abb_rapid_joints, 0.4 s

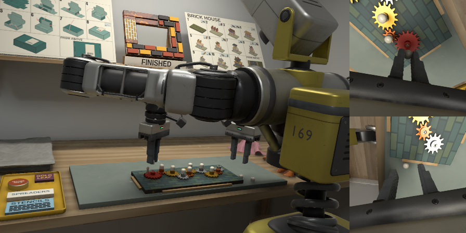R joints 83 41 -92 124 -98 87 -26, 338 -118 92, 0 0 -100, 94 33 0, 38. L joints 92 49 -102 114 87 -81 101, 397 184 91, 0 1 -100, -57 82 0, 14. Torso joints 391. Base. Camera -444 549 404, 87 -45 -18, -44 -89 9
T_ROB_R: MoveAbsJ [83.4,40.8,-92.2,124.0,-97.7,87.4,-25.7], vmax, fine, tool0;
T_ROB_R: g_MoveTo 38.1;
T_ROB_L: MoveAbsJ [92.2,48.6,-101.7,113.9,87.1,-80.6,100.5], vmax, fine, tool0;
T_ROB_L: g_MoveTo 13.9;
Set_torso [391.2];
Set_base [0.0,0.0,0.0];

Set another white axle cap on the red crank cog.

T_ROB_R: MoveAbsJ [79.8,44.6,-93.6,124.9,-102.0,85.6,-12.9], vmax, fine, tool0;
T_ROB_L: MoveAbsJ [90.4,48.1,-102.4,114.4,85.0,-79.1,102.4], vmax, fine, tool0;
T_ROB_L: g_MoveTo 0.1;
Set_base [-0.2,0.0,0.0];
